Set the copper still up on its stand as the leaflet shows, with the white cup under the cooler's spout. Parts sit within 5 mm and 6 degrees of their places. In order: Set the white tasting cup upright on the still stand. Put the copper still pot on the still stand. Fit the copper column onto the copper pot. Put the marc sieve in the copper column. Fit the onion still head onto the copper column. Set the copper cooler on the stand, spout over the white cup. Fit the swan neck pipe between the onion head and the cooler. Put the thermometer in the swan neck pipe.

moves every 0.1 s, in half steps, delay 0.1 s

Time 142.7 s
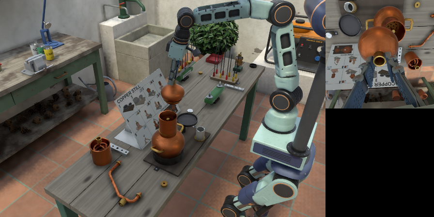C535 R510654523482598508467501406026e612581516

R474526440498496501500
R486536471
R497536491
R500522500
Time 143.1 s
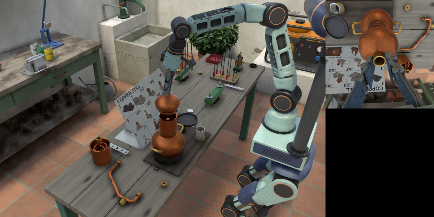C535 R505660512481598507469501405026e606583517

hold
R502500501
hold
hold
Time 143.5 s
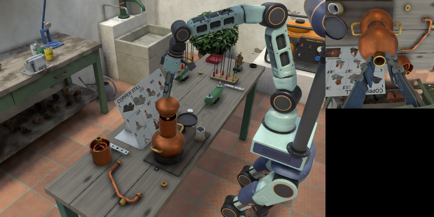C535 R505662512481598506469500405026e605583517

R500502500
R502506499502500501500
R502508499
R502508499
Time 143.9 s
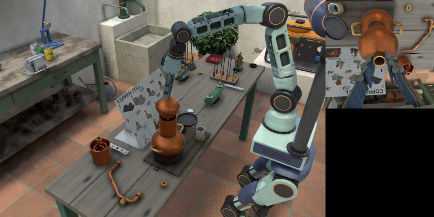C535 R505663512481598507469501405026e605583517

R502508499
R502508501
R502508501
R500508500501500502500
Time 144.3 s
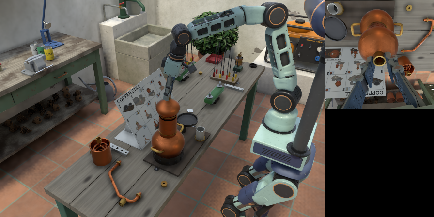C535 R506665511481598507469501405026e605583517

R500508500
R501508498500500500500
R500508500
R500508500
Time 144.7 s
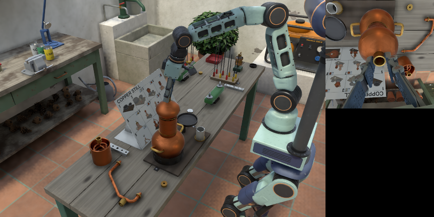C535 R506667511480598508469501405026e606583517

R502506501
R500506500
R500504500
R501506498500500500521
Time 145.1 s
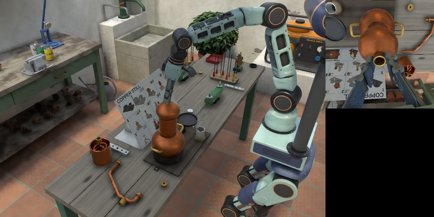C535 R506669512480598508469501405026e605583517

hold
hold
hold
hold
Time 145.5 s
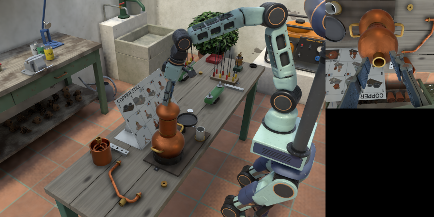C535 R506670511480598508469501405047e605583517

hold
R504482499
R509462498
R511446497
R509442498
